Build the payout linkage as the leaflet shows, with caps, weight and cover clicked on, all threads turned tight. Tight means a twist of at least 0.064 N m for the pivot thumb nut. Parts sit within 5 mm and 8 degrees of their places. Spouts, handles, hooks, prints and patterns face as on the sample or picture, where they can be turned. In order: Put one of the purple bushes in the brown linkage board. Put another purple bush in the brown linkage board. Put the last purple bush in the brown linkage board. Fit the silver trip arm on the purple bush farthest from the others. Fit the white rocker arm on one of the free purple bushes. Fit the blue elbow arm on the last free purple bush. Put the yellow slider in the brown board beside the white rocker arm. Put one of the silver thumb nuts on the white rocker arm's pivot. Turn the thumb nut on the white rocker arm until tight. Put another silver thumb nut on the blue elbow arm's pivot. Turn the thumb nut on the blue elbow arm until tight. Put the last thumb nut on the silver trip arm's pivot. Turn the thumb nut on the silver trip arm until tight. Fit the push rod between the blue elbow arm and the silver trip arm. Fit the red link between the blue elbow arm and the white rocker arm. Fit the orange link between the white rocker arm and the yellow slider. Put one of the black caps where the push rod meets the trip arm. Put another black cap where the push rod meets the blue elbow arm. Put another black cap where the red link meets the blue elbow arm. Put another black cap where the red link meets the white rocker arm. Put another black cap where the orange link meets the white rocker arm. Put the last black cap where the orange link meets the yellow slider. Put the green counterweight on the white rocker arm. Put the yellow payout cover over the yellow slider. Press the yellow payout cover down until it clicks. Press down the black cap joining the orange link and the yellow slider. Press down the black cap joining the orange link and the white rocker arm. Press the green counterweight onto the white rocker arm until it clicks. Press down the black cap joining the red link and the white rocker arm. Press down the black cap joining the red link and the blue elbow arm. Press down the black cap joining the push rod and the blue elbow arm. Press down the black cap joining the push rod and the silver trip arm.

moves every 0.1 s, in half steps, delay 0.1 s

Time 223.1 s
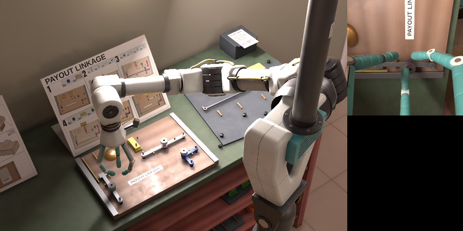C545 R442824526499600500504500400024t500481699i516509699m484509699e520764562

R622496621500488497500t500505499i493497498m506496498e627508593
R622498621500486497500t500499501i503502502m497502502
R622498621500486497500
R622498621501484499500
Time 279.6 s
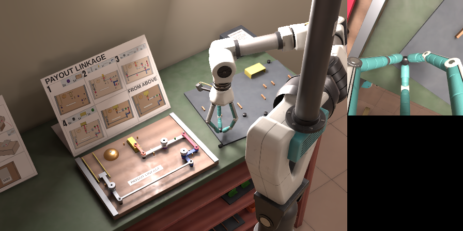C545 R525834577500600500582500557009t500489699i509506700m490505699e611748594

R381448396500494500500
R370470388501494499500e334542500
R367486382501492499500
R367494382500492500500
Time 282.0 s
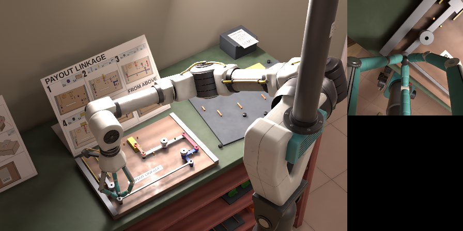C545 R440831505500600500571500571009t500489699i510505700m490505699e513760556

R501508496e503512494
R501510496
R501512496
R500512497
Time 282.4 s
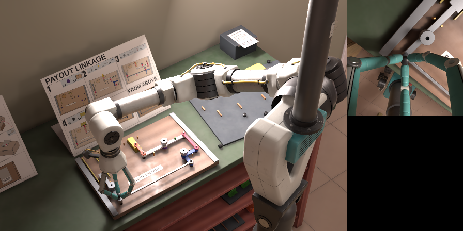C545 R440832505500600500571500571009t500489699i510505700m490505699e514762556

R500512497
R500508497
R500504497
hold
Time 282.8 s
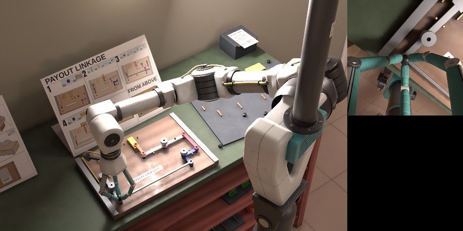C545 R440834505500600500571500571009t500489699i510505700m490505699e514763555

hold
hold
Rt500504499i495497498m504497499
Rt500501500i499500500m501500500
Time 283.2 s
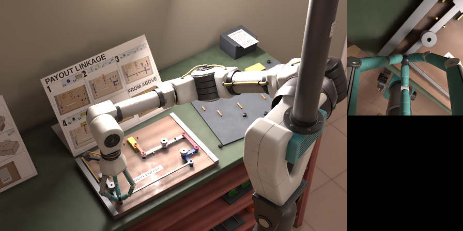C545 R440834505500600500571500571009t500489699i510505700m490505699e514763555

Rt500499500i501500500m499500500
Rt500498500i502500500m499500500
Rt500498500i502501500m498501500
Rt500497500i502501500m498501500
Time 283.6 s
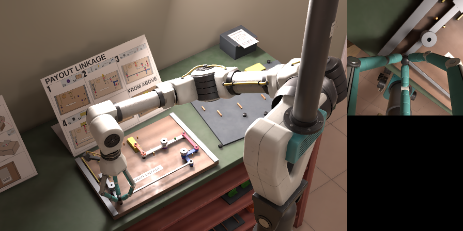C545 R440834505500600500571500571013t500487699i511506700m489506700e514763555

Rt500498500i503502500m497502500
hold
R500488497
R500468497
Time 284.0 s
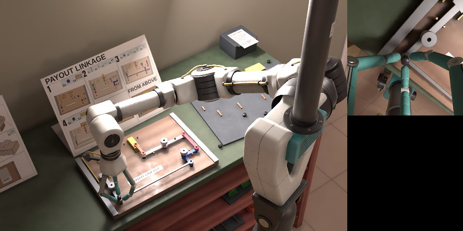C545 R440834505500600500571500571019t500484699i514508700m486508700e514763555

R510448507
R533438526
R562444553t500498500
R591462581
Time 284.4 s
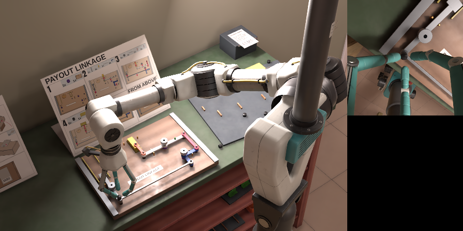C545 R441829505500600500571500571020t500484699i515508700m486508700e515760558

R609480597
R619492607e620508600
R622496607
R623498608
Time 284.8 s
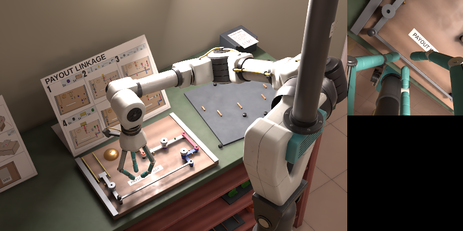C545 R458823521499600500571501571021t500482699i515508700m486508700e529760574

R622498607
R622498607
R623498605
R622498607
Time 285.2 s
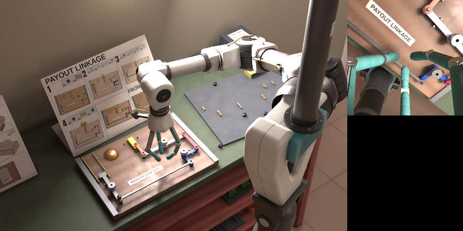C545 R478823539499600500571501571021t500482699i515508700m486508700e553759588

R622498607
R622498607
R622498607
R622498607
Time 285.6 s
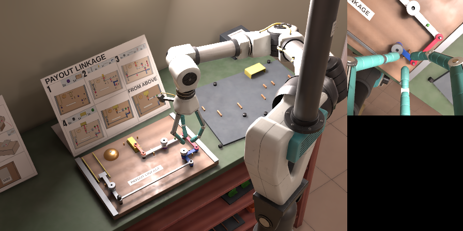C545 R498823558499600500571500571021t500482699i515508700m486508700e579754595

R622498607500502500500
R622498607
R622498607
R622502607
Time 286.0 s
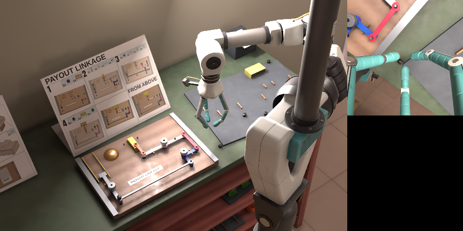C545 R518823576499600500571501570021t500482699i515508700m486508700e605746596

R618508606501500499500
R610518599
R597530586
R578544569
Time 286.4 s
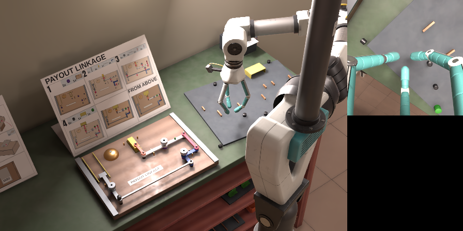C545 R538825594499600500571501570021t500482699i515508700m486508700e625736591

R557550548
R535550527
R516538512
R506522503
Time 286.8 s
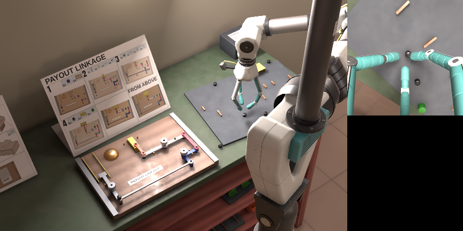C545 R549833603500600499571501570021t500482699i515508700m486508700e632733588

hold
hold
hold
R500512494
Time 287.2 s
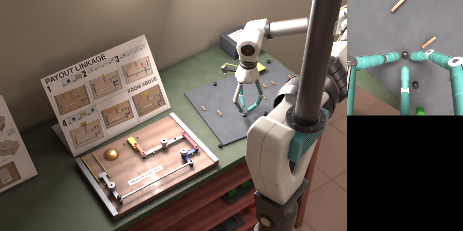C545 R550836604500600500571500570021t500482699i515508700m486508700e632734588

R500524494500502500500
R501534496
R500532497
R500526497
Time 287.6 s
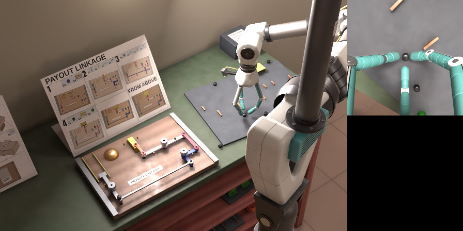C545 R550839604500600500572500570021t500482699i515508700m486508700e632735588

R500518497
R500510497
hold
hold
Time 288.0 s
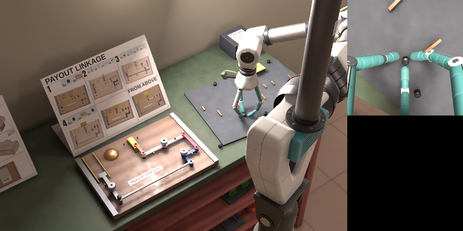C545 R550843604500600500572500570021t500482699i515508700m486508700e631736589

Rt500502500i497498499m504498499
Rt500504500i495497499m505497499
Rt500504500i495497500m505497500
Rt500504500i496498500m504498500
Rt500504500i499500500m501500500
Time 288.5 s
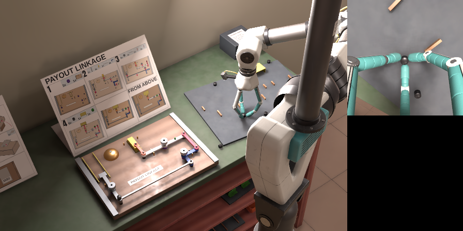C545 R550844604500600500572500570013t500486699i511506699m490506699e631737589

Rt500503499i495497498m505497498
Rt500506498i491494496m509494496
hold
Rm508495497
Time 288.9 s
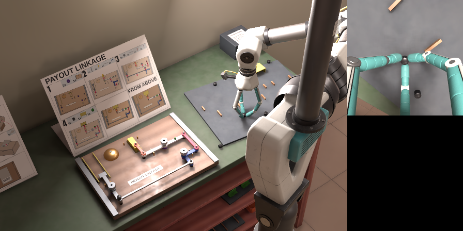C545 R550843604500600500572500570011t500487699i510506699m491506700e631737589

Rt500506498m508496497
hold
hold
R500478497
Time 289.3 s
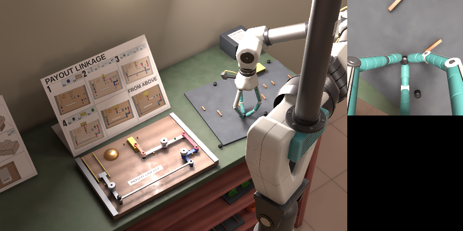C545 R550843604500600500572500570010t500487699i509505699m491505699e631737589

R498456496
R491426486
R479408469
R452408438
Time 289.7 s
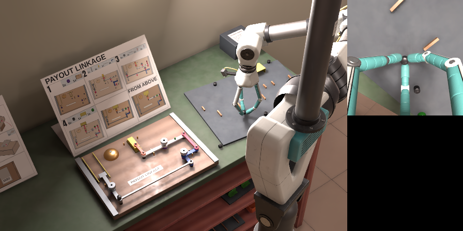C545 R549838604500600500572500569010t500487699i509505699m491505699e632735588

R425420407
R405446382e429534529
R395466373e405544534
R392484367e389554533
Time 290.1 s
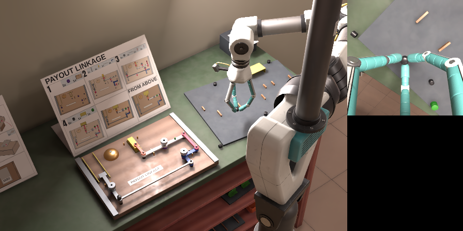C545 R539825591499600500572500570010t500487699i509505699m491505699e627736591

R393492366
R393498363
R393498366500498500500
R394500370
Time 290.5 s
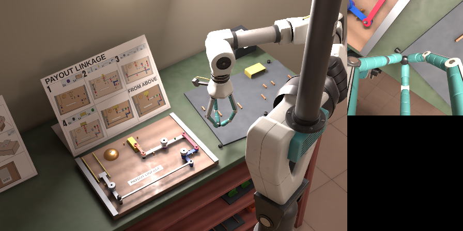C545 R522823570500600500572500570010t500487699i509505699m491505699e606746596

R402504377
R415516392
R432526411
R454536440
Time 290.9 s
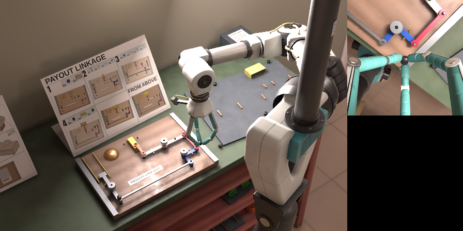C545 R505824550500600500571500570010t500487699i509505699m491505699e581756595

R472538463
R488528481
R497514492
hold
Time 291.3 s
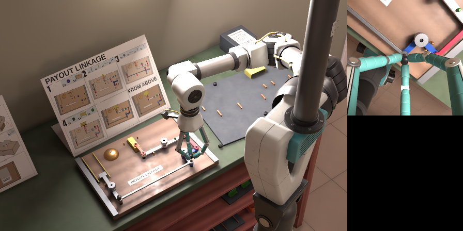C545 R499830542500600500571500570010t500487699i509505699m491505699e572762592

hold
hold
R500498497
R500500497
R501502499
